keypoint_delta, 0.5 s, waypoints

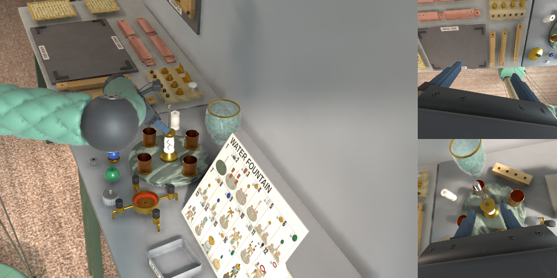R -95 1025 1492, 56 76 31, 49 -1 -87, 56. L -347 708 2036, 0 100 0, 11 0 -99, 110. Base. Camera 1185, 3 58 81, 100 -5 0

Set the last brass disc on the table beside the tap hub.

R526530512515499470480500537 L500500500500500500500500500 B500500500
